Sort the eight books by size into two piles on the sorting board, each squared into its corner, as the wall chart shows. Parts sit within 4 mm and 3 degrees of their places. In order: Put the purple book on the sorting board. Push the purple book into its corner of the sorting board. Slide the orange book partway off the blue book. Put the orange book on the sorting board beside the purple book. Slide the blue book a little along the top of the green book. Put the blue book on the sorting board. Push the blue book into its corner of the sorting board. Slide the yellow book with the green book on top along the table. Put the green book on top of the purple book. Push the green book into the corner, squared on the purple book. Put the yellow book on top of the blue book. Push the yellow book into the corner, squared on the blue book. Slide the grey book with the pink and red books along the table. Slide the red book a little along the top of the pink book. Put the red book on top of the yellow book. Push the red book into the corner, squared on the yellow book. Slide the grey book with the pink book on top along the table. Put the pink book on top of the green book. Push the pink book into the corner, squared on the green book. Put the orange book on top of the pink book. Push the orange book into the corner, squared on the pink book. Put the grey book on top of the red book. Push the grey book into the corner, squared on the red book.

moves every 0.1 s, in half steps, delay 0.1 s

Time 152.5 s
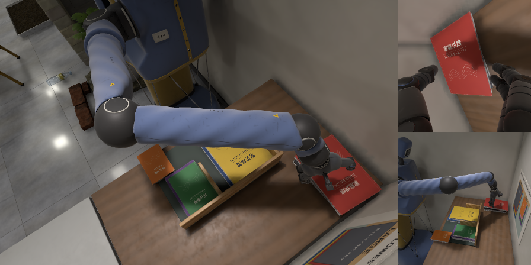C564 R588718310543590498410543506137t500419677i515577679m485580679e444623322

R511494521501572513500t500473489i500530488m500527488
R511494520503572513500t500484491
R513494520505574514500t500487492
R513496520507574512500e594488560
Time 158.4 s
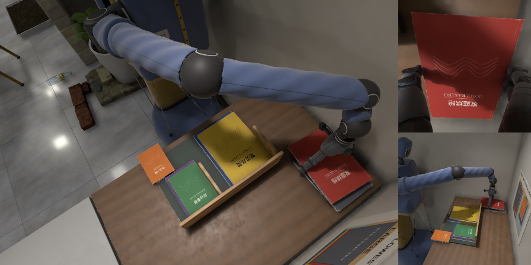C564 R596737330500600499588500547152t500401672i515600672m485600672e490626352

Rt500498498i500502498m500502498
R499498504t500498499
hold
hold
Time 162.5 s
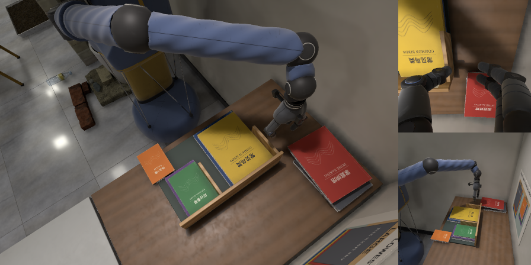C564 R555712350500600500588500547056t500460676i515539678m485539678e447609379

hold
hold
hold
hold
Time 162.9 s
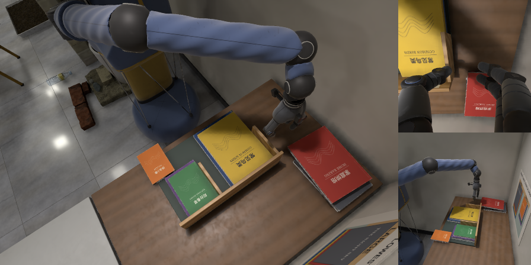C564 R555712350500600500588500547056t500460676i515539678m485539678e447609379

hold
R503498503500490500500
R510500503499476502500
R519504505498454501500
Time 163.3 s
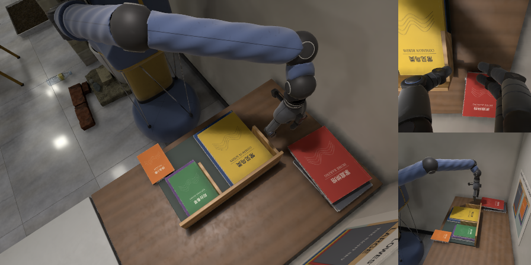C564 R556712350500600500584500554056t500460676i515539678m485539678e449609381

R527506507497436503500
R530506504495426503500
R532508504493422502500
R532508504491422502500e540528535
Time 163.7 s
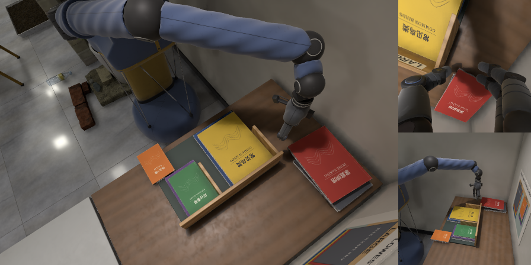C564 R562714351498600498551503586056t500460676i515539678m485539678e455609389

R535508507489422503500e538542529
R536510505481428501500e530532520
R538510506475436500500e517522513
R537508508468446496500e505514497
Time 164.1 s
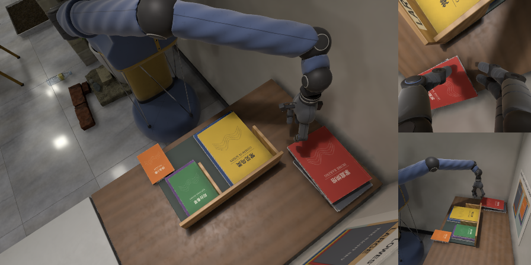C564 R570716351500599487498513599056t500460676i515539678m485539678e461614395

R535510509465454493500e494512482
R533510507461464490500e489508479
R531510506460474485500e490508477
R531508508461478484500e488510476
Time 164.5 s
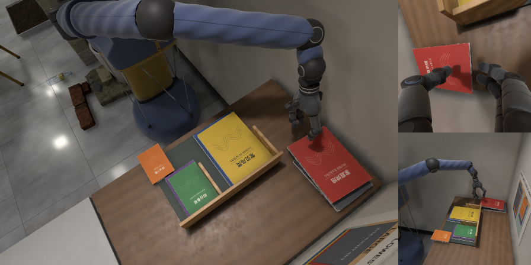C564 R579719351514591461467542585057t500460676i515539678m485539678e460615392

R529506510465480483500e490514477
R519504507475486485500e493514480
R510502503484492490500e494516482
R505500503e498522483
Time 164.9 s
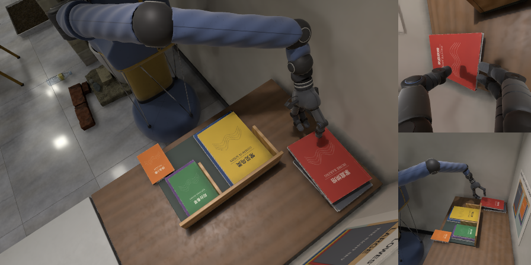C564 R584720352527580446463560571057t500460676i515539678m485539678e458616388

Re500522485
R500498500499500498500
hold
R498496501
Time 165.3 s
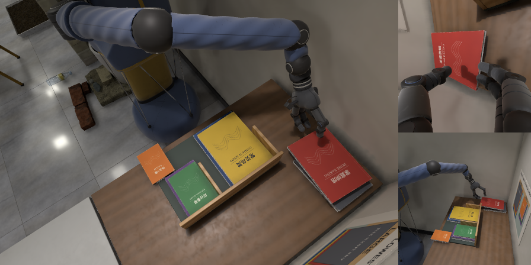C564 R584721352529579445464562570057t500460676i515539678m485539678e458618386

hold
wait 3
R498496499
hold
hold
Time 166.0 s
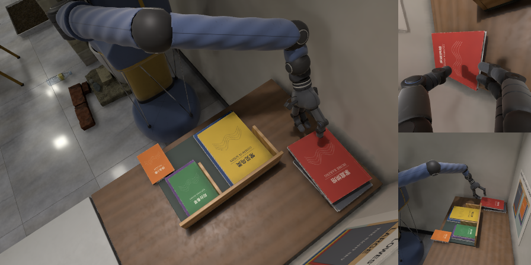C564 R584721352529579445464562570057t500460676i515539678m485539678e457618386

hold
R498510501t500501500i500499500m500499500
R498526501e504536486
R498544501e504558476
R496556499e506558479
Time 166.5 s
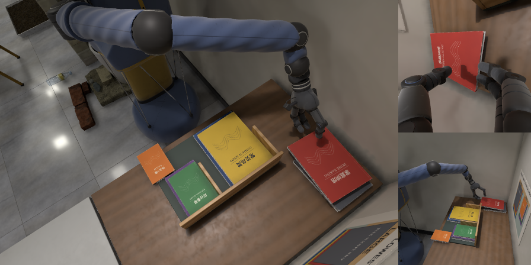C564 R584723352529579445464562570056t500460676i515538678m485539678e457621385

R499558496500498500500
R504550493
R511530480e508548492
R517508467e507550489
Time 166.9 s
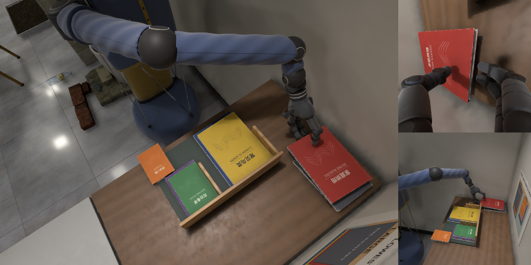C564 R585737350529579446463561570055t500461676i515538678m485538678e459633381

R515500467e506540493
R513498474
R507494487
hold
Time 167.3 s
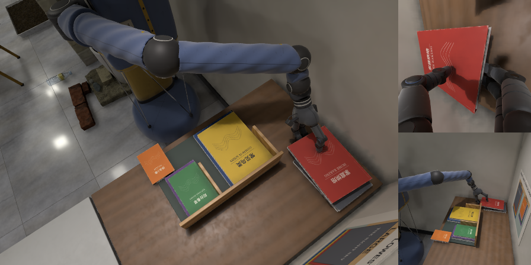C564 R588738343529579446463561570055t500461676i515538678m485538678e460637381

hold
Rt500504500i500495500m500495500
Rt500505500
Ri500495500m500495500
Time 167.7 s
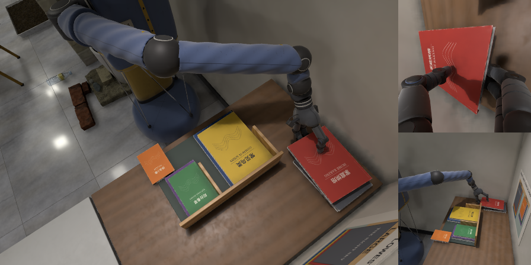C564 R588737343529579446463561570054t500461676i515537678m485538678e460637380

Rt500505500i500499500m500500499
Rt500505500i500501500m500501500
Rt500505500i500501500
Rt500505500
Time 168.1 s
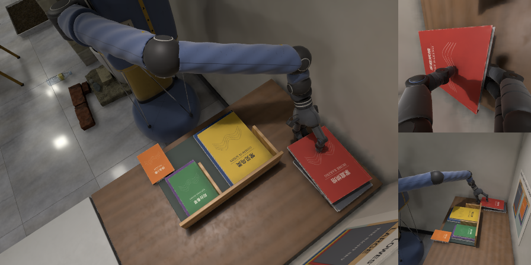C564 R588737343529579446463562569044t500470676i515536678m485536678e460637380

Rt500505500
Rt500505500
Rt500505500
Rt500505500
Rt500504499i500495499m500496499
Rt500512495i500488497m500488497
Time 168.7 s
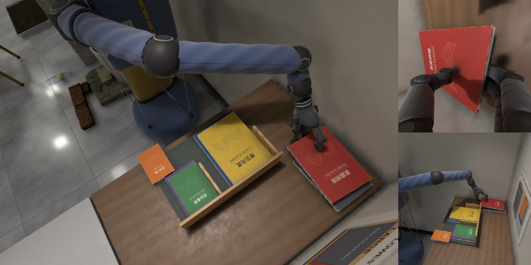C564 R588737343529579446463562569038t500475677i515536678m485536678e460637380

Rt500520491i500481495m500481495
Rt500521491i500481495m500481495
Rt500521492i500483496m500483496
hold
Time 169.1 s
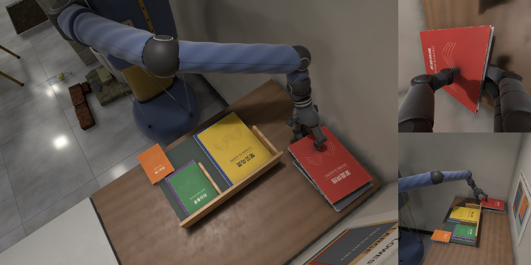C564 R588737343530578445463563569028t500479675i515529676m485529676e460637380

Rt500520492m500486497
hold
R499498502503500503500
R497494503500500500500
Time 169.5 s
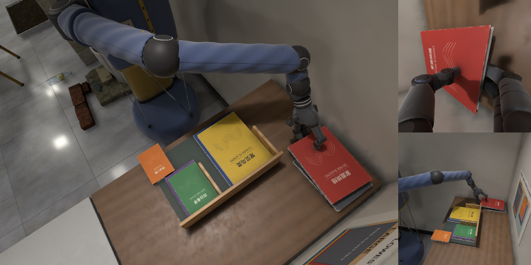C564 R588737343530577444463564568026t500480675i515529677m485529677e460637380

R496488507497500497500
R494482509495500497500
R493476511491500496500
R495474511489500495500t500516494i500484496m500485496
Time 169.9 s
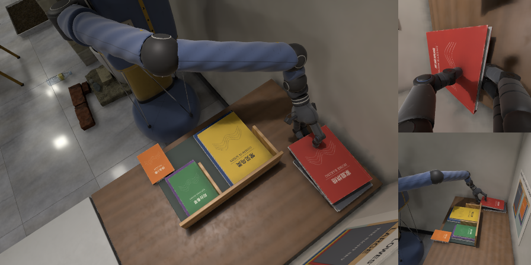C564 R588734344533573440466568564019t500485673i515526677m485527677e459635380

R496470509487500495500m500484495
R497460505486500492500t500514495i500484496
R499450504486500492500t500515494m500485496
R501436496487502493500t500516493i500485495
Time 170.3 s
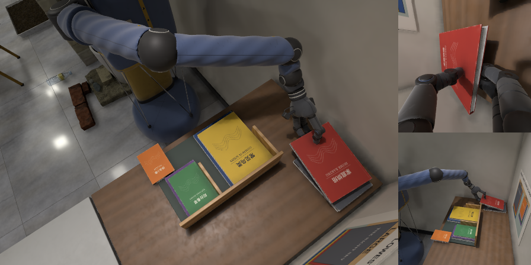C564 R587726345537563431470578555012t500487674i515522676m485523676e458629381

R505420489489500495500t500517493m500486496
R512412478493500496500e495464511
R516408469i500486496m500486496e496466514
R521408460498500499500t500517492i500485496m500486496e499474512
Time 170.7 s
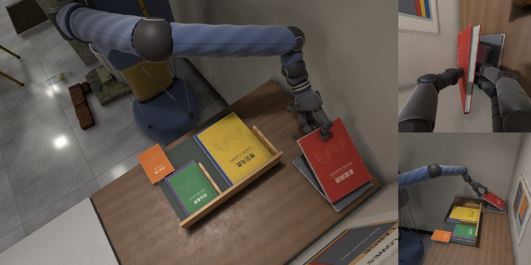C564 R590709340538558428473582551010t500488675i515520676m485521676e456621383

R524410455e501480513
R520406464t500519490
R508398479
R484394498t500522489i500488497
